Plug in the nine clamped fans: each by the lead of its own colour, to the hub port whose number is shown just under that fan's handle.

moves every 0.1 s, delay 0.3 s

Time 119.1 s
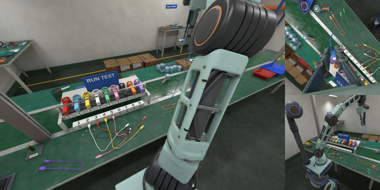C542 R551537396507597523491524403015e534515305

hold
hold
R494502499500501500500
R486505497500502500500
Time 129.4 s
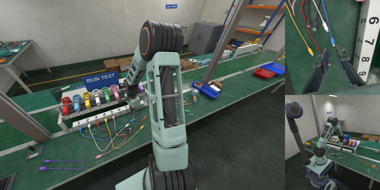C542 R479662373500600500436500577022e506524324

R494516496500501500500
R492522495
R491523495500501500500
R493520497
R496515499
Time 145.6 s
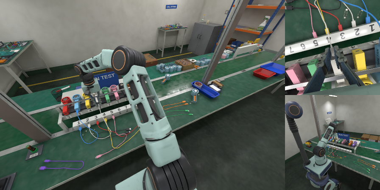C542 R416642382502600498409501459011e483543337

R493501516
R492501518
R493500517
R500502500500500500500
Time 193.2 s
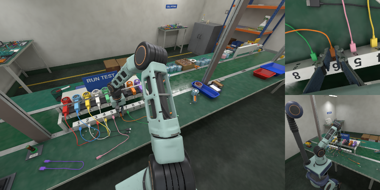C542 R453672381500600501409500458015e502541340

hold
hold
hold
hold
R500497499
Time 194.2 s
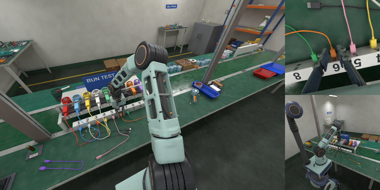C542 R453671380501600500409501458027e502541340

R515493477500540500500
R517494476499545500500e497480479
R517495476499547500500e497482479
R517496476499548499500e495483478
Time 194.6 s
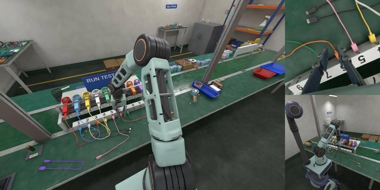C542 R457666374501600500401501489027e502533333

R517496476499547499500e494484478
R517495476500547499500e495484477
R515496478500542499500e496487480
R514497480500538500500e496489482
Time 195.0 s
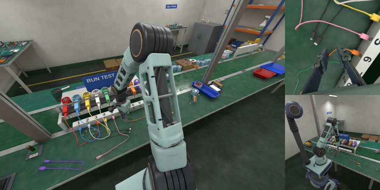C542 R464664364500600499417500556027e500525324

R510497487500527500500
R506498492499517500500
R503500496499508500500
hold
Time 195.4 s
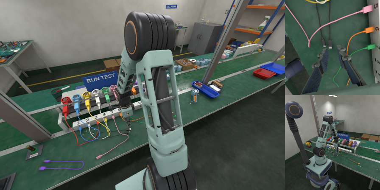C542 R471662354500600500467500594027e498519314

hold
hold
R497504500500500499494
R495509500
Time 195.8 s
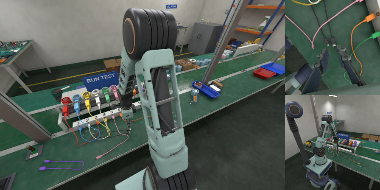C542 R473662352500600499483501598027e498518312

R491516500500501500500
R488521501500502500500
R488523501501502500500
R491521500
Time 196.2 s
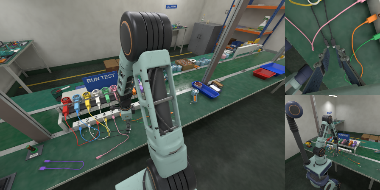C542 R471664352501600499483501599021e496519314

R495516500500501500500
R498511500
R499507500
R500505499
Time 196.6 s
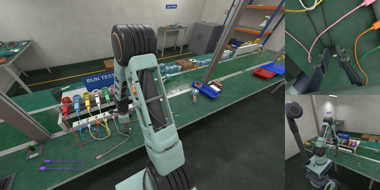C542 R467674352501600500485500599021e489525320

hold
R500505500501500500486
hold
hold
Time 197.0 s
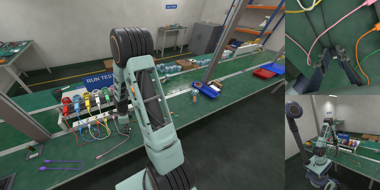C542 R466675352501600499486501599021e487526322

hold
hold
hold
hold
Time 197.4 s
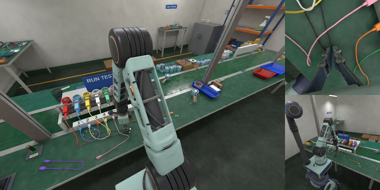C542 R466675352501600500486500599003e487526321

R500500500
hold
hold
hold
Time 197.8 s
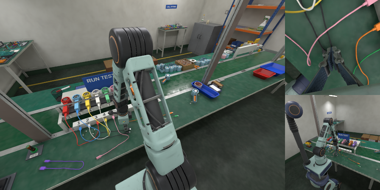C542 R466675352501600500486500599000e487526321

R500501500500500500518
hold
hold
hold
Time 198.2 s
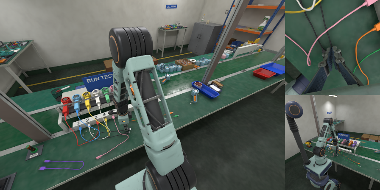C542 R466675352501600500486500599003e487526321

hold
hold
R500501500
R501499500
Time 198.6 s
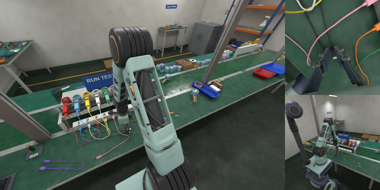C542 R466675352501600500486500599022e487526321

R502495500500500500503
R505486500
R507477501
R510474502
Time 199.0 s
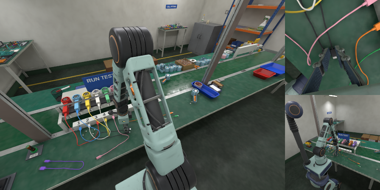C542 R466675352501600500486500599023e487526321

R511477502
R509484501
R505490501
hold
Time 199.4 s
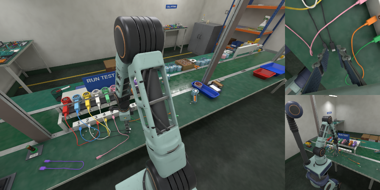C542 R470665353501600501486499599027e492520315

hold
hold
R500500500
R499501500500500500494
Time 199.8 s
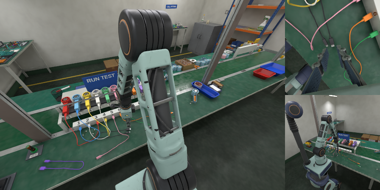C542 R472662353501600500486500599027e496518312

R497505499
R495511499
R491519499
R489523499500500501500
R490522498
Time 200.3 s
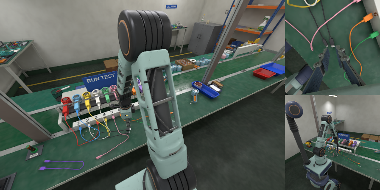C542 R471662353501600500486500599021e495518313

R493519499
R496514500
R499510500
R500506500
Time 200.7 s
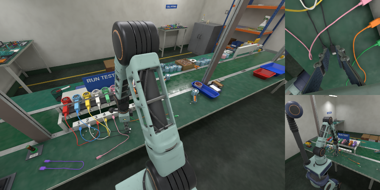C542 R467671352500600500486500599021e490523318

R500505499
hold
R500505499500500500486
hold
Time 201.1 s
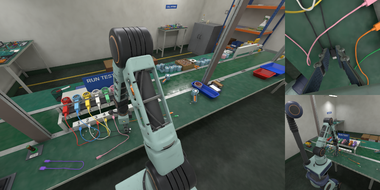C542 R466675352500600500486500599021e487526321

hold
hold
hold
hold
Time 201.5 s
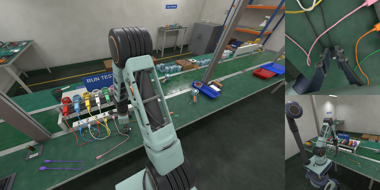C542 R466675352501600500486500599011e487526321

hold
hold
hold
hold
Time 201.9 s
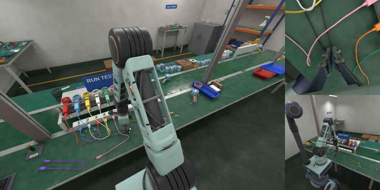C542 R466675352500600500486500599001e487526321

hold
hold
hold
hold
hold
